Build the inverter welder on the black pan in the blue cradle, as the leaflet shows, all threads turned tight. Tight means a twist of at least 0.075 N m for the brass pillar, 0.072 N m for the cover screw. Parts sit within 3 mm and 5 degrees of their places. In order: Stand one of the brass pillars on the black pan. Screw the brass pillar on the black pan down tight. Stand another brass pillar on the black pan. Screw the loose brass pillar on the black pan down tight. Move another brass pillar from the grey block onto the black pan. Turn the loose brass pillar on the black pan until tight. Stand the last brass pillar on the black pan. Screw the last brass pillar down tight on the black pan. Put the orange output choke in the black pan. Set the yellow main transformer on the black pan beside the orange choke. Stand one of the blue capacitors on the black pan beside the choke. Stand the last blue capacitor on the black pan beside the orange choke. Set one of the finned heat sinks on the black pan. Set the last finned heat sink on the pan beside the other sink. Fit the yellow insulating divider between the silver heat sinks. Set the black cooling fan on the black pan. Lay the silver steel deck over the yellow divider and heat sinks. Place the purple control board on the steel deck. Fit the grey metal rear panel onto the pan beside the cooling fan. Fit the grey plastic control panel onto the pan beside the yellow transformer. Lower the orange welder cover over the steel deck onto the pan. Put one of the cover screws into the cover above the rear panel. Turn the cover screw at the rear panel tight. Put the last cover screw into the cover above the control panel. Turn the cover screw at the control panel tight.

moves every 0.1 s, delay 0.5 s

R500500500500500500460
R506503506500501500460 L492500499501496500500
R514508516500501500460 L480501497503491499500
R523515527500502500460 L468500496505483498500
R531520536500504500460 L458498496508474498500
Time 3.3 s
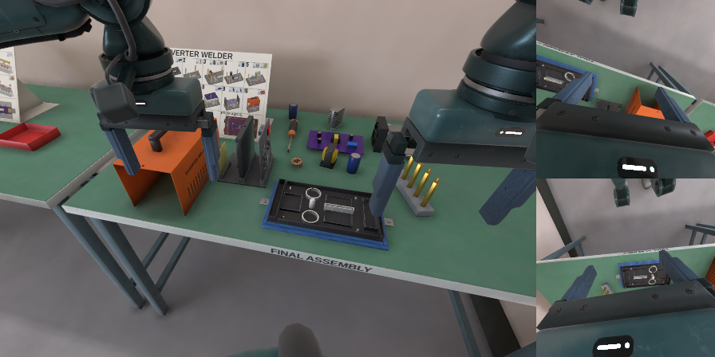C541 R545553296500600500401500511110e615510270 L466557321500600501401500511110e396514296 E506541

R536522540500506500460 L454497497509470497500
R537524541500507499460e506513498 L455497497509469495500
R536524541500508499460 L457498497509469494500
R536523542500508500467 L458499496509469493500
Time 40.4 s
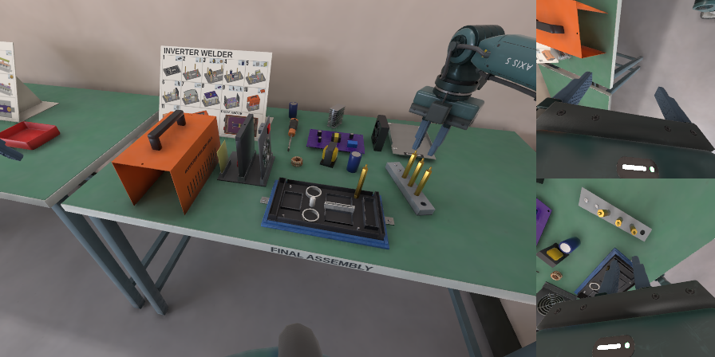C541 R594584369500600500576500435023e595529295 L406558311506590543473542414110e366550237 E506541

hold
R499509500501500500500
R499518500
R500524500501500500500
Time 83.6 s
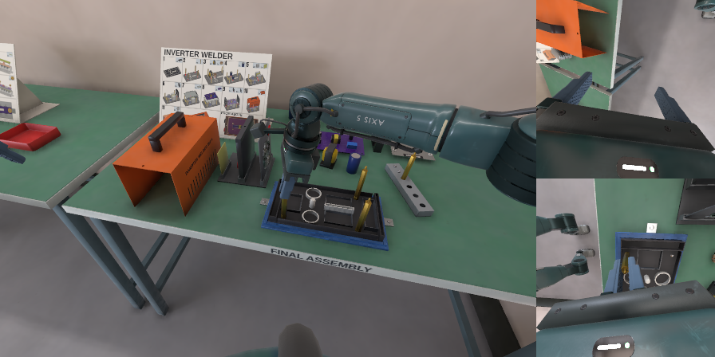C541 R509600353482598499498501600011e575539303 L406559311506590543473543414110e366550236 E506541

hold
hold
hold
R500500500501494499500
R500500500503483498500
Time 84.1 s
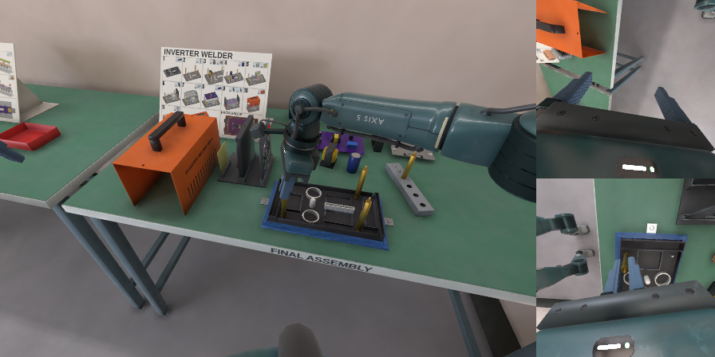C541 R509600353482598499498500600011e575538304 L406559311506590543473543414110e366550236 E506541

R500501500504471498500
R500502500506462498500
R501503500506457497500
R501503500506455496500
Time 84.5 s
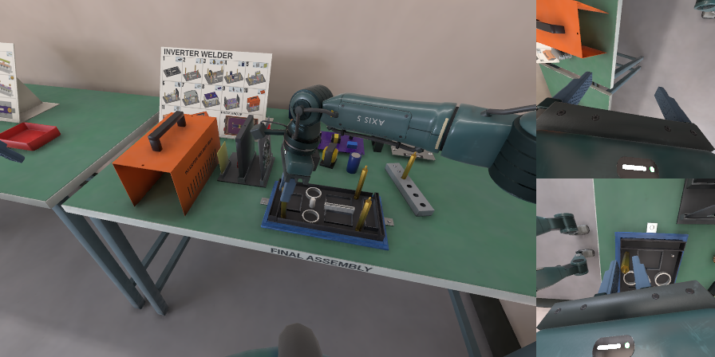C541 R509601353482598499494500600024e575538303 L406559311506590543473543414110e366550236 E506541

R500504500505454497500
R500504500505454497500
R500504500504454497500
R501504499503454496500
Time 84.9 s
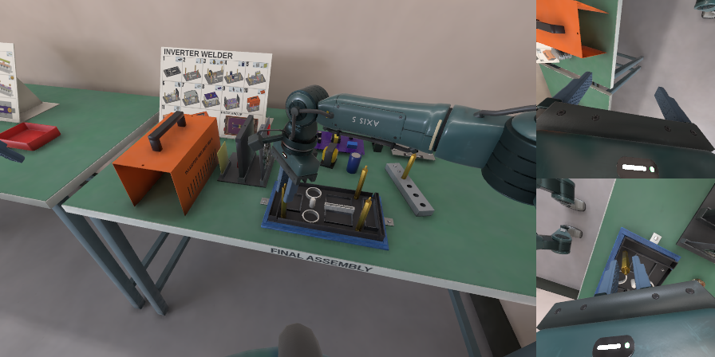C541 R510602353486599499452494587024e573539304 L406559311506590543473543414110e366550236 E506541

R501504500503455496500
R500504500502455497500
R500503500501460497500
R501502500500470498500
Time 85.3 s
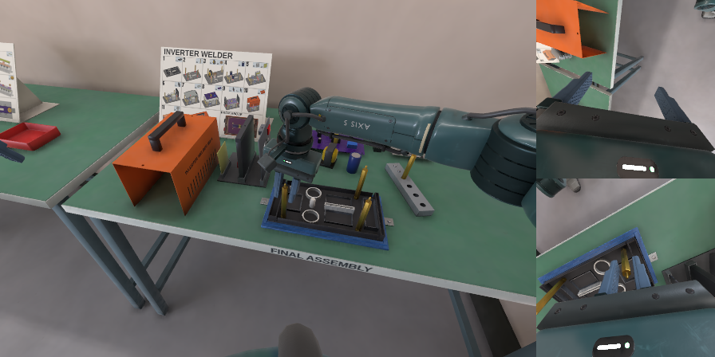C541 R510603353492600499404493527024e570540304 L406559311506590543473543414110e366550236 E506541

R500501500500481499500
R500501500
hold
hold
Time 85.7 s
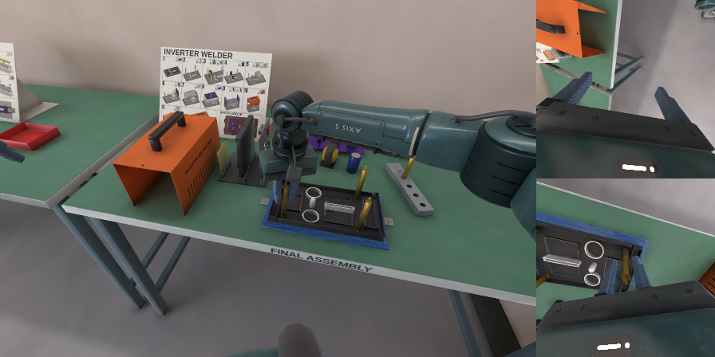C541 R510605353498600499405497469024e568541305 L406559311506590543473543414110e366550236 E506541

hold
R500499500501500499500
R499499500501500499485
hold
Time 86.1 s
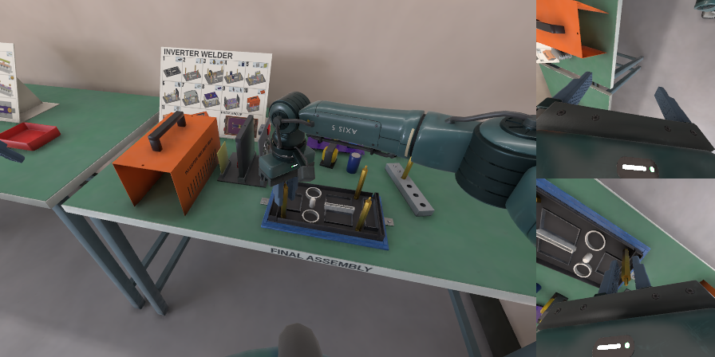C541 R510605353499600499415499448024e567541305 L406559311506590543473543414110e366550236 E506541

hold
hold
R500500500500504500500
R500500500500523500500
R500500500500545500500
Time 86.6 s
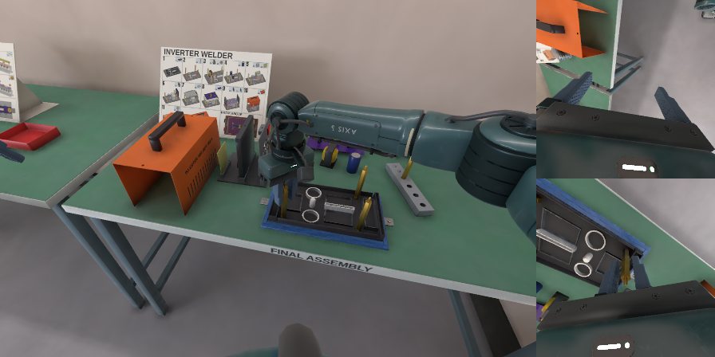C541 R510605353500600500415500448015e567541305 L406559311506590543473543414110e366550236 E506541

R500500500500555500500
R500500500500556500500e499496501
R500500500501556499500
R500500500501556499500
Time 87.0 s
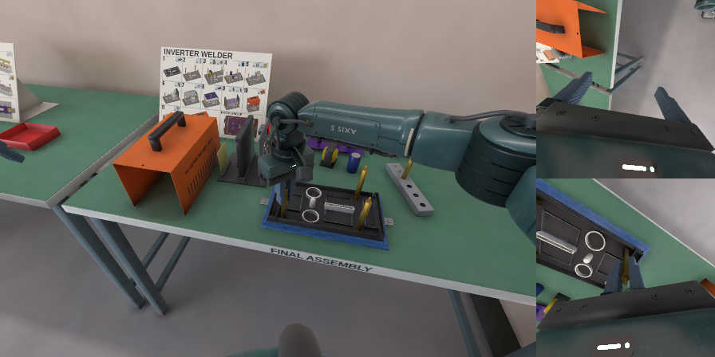C541 R510605353500600500408500461012e567541305 L406559311506590543473543414110e366550236 E506541

R500500500500556500500
R500500500500556500500
R500500500500557500500
R500500500500557500500
